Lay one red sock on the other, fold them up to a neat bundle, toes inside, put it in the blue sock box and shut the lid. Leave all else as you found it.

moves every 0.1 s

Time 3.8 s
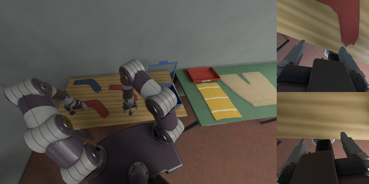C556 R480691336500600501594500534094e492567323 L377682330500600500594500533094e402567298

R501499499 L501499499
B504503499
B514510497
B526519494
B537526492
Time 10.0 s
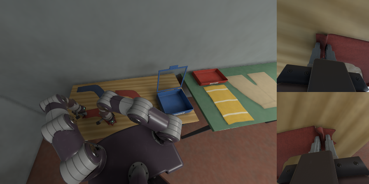C556 R435719319500600500574500433009e462599307 L365720336500600501597500525011e391605306

R498502503 L506501501
R499502502500500500497 L506501501500500500496
L504501500
R501502500500500500497 L502501499499500499497
hold
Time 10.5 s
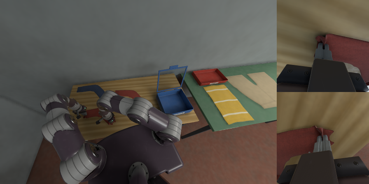C556 R434719320500600500574500433004e462600308 L366720337500600500597500525004e392605307

hold
R501502500500500500504
R503495501 L504494500
R507481503 L508480502500500500504
R512464505 L512463506
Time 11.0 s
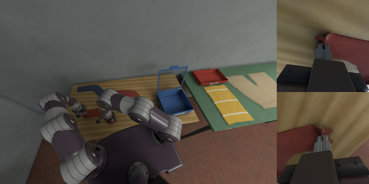C556 R437714320500600500574500433004e464596308 L369715337500600500597500525004e394601306

R517450507 L517449507
R526447510 L526447511
R536454515 L536454517
R544468521 L546468522500501499500
R551484524499501499500 L552483526500502499500
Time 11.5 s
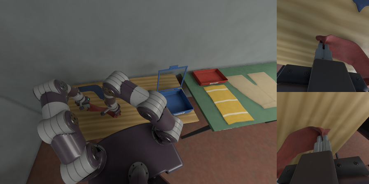C556 R453692329499600500574500433004e476573313 L386693346500600501597500524004e405580309

R555494525 L556494528
R556499525500502499500 L557499529500501500500
R556500525 L557500528500502500500
R557500525 L557499527
R556500525501501499500 L557499527501501499500
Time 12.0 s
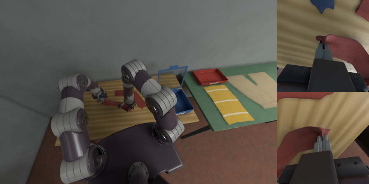C556 R482692343499600499573500431004e493568326 L416692361499600500598501521004e424581317

R554501524500502499500 L555500527501501499500
R547500521 L548500525
R536500516 L537500518500501499500
R523499509 L523499511
R510499503 L510499504
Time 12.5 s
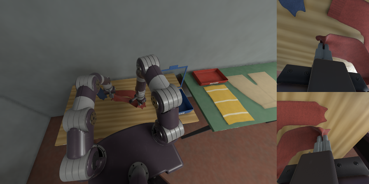C556 R501693352500600499572500430004e507568334 L435693371500600500598500520004e437586321

hold
R499499499
hold
hold
hold
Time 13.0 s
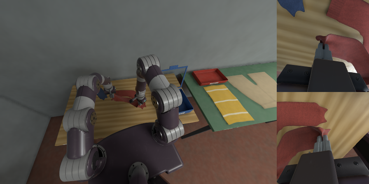C556 R501693352500600499572499430004e508568335 L435693371500600500598500520004e438586322

hold
hold
L499500499 B501500499
B508501494
L500499499 B521502483
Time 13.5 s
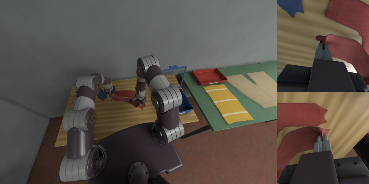C555 R501692353500600500572500430004e507568336 L435692372500600500598500520004e437587322

B534503472
B544504465
B548504462
B546504463
B537504469
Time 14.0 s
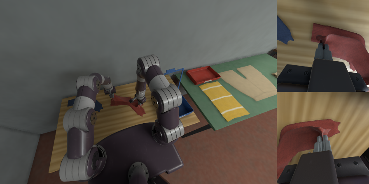C556 R502693351501600499572499430004e509568332 L435694370501600499598499520004e439587318

B525503478
B511501490
hold
R501499497501501500500
hold
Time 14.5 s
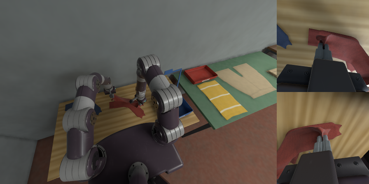C555 R501692352500600500571500430004e508568336 L435692371500600500598500520004e437586323

R499500502500500500500
R499500502
hold
hold
hold
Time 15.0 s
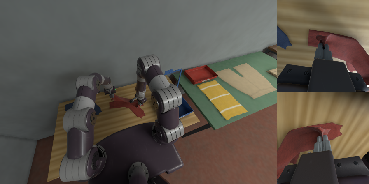C556 R502693352500600500571500430004e508568335 L435693371500600500598500520004e438586322

hold
hold
hold
hold
hold
hold
